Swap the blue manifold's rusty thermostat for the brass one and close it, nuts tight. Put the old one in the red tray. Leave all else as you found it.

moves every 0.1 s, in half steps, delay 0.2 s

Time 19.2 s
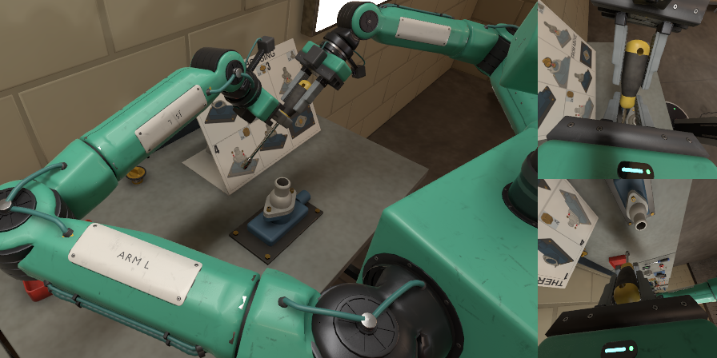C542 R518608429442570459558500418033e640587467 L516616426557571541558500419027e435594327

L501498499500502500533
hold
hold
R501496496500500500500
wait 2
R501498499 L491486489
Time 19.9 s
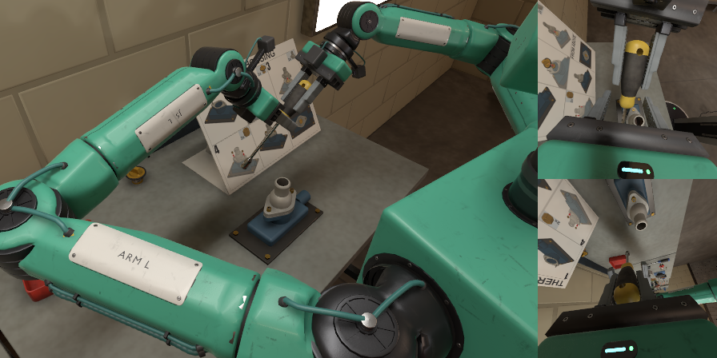C542 R518608429442571459558500418033e640587467 L516616426558571541557500418060e435594327

L473464476e491486472
R501494496493516487500 L459452465499498501500e489476458
R503486489480546466500 L455458455497498503500
R504480484472566452500 L457478444493498507500
R507480484470574448500e472416483 L455502429487496513500
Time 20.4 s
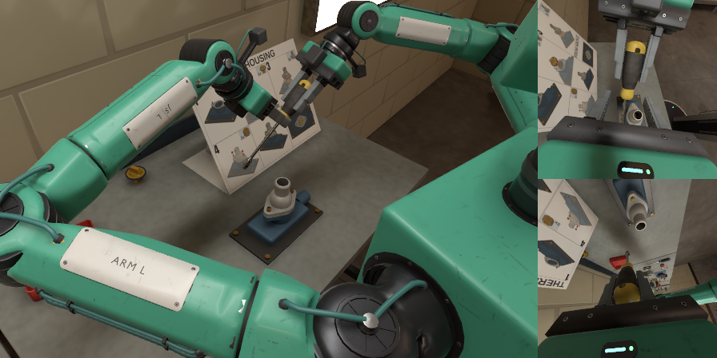C542 R518607429444573461550493414033e639582466 L509610421557571541558500419060e433590319

R508480486470578448500 L452520415482492518500
R508478486473582451500 L447530400480490523500
R508478486479582453500e463424472 L446536393479490524500
R508478486480584455500e463420466 L442538388477490526500
R508476486484588459500e462422462 L442536388476490524500
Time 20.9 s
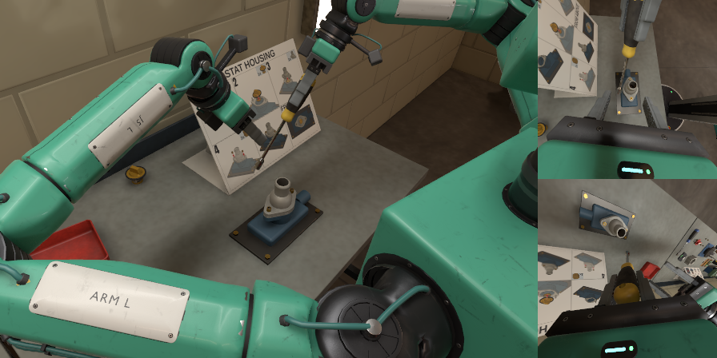C542 R520603425460588475473463411033e631561460 L496613400543584534563498423060e431587299

R508478486489588460500e462426459 L443534390476490524500
R510476487493590465500e462426453 L444536388475490526500
R510476487496592467500e464428448 L443536387476490527500
R511478486500592469500e462430442 L444534388477490526500
R511482486503592469500e459434439 L443534390477490526500
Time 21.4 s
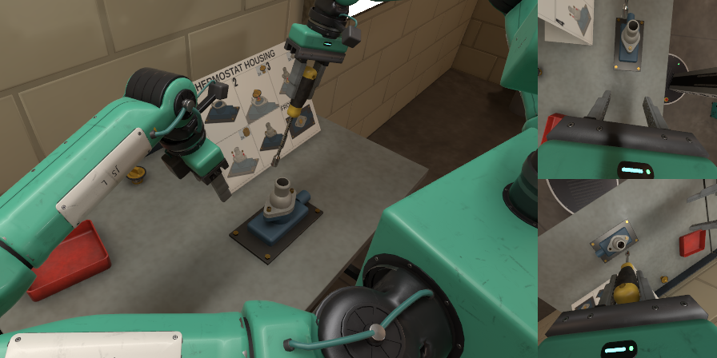C542 R522597422481598490408478467033e622540448 L481623370521596518571497429060e432588276

R508496489504578476500e462450451 L449528401477492523500
R507520493504552484500 L460522421482492518500
R507528499503528492500 L476514451487496513500
R506516500500512497500 L491506480
L501500496
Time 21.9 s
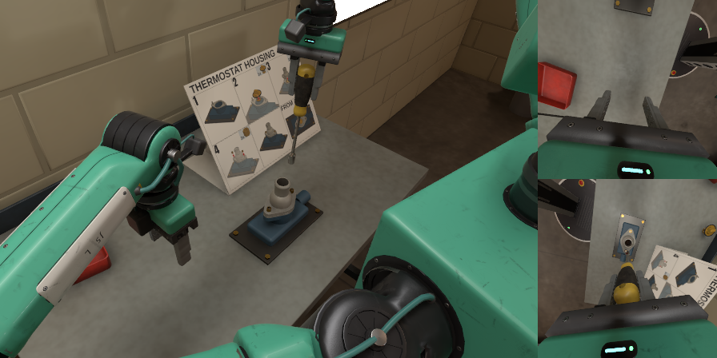C542 R523598419500600499405500531033e614529438 L468630345502600502577500436060e437592258

hold
hold
hold
hold
R506498500 L504496501
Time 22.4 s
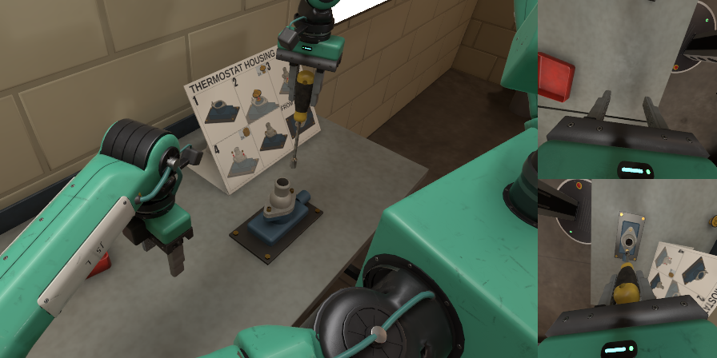C542 R523599419500600499406500534033e614529438 L467631344500600500576500435060e437592258

L506496500
hold
hold
hold
R506514503506502497500
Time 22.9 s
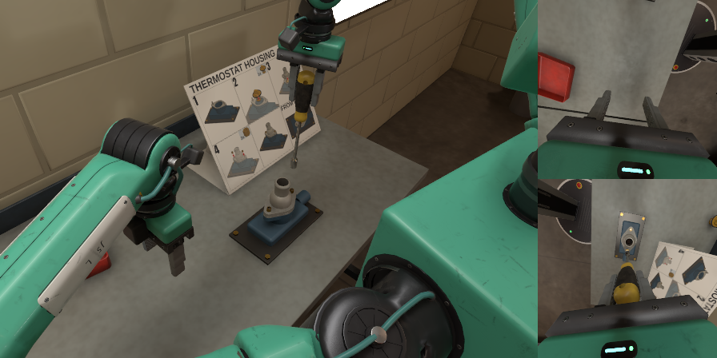C542 R524599419500600499406500534033e614529438 L468631344500600500576500435060e437592258

R510532507510504496500
R510542504
R507540501
R504538501500500500500 L503498500
R503538500e486508503
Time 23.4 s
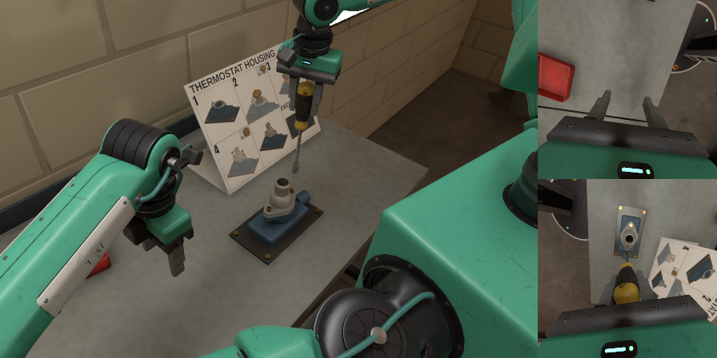C542 R524607419502600504406501535033e612530438 L468631344500600500576500435060e437592258

R503530497
R503518497
R504516499
R504520501
R503522500
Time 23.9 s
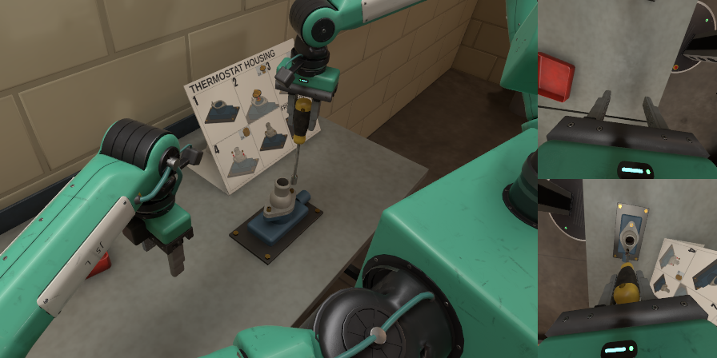C542 R524614419502600504406501535033e610532439 L468631344500600500576500435060e437592258

R501518499
hold
R504502499
hold
hold
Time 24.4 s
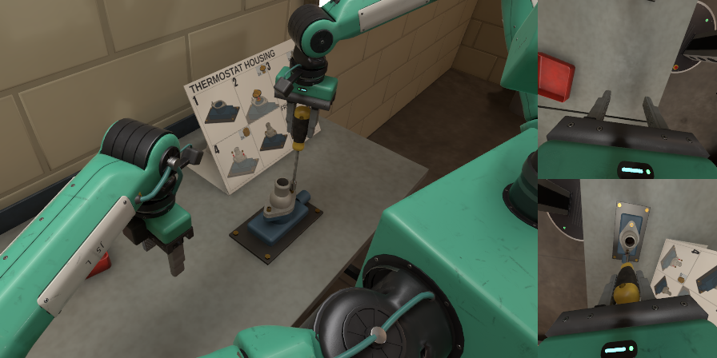C542 R524618419502600504407501535033e609533440 L468631344500600500576500435060e437592258

R501500499496456501500
R503500497493412501500e509544540
R504500499492394500500
R504500499496392499500e500544534
R503498500500392500500
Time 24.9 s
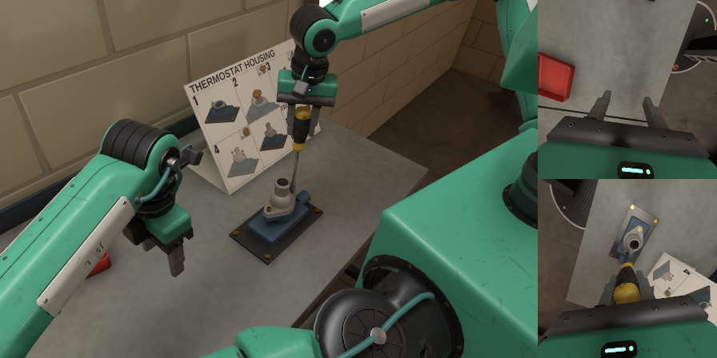C542 R524618419500600501401501486033e611540446 L468631344500600500576499435060e437592258

R501498499500390500500e497540525
R501498499500390500500
R503498500500392500500e496538521
R504498499499392499500
R504498499499392499500e494534517
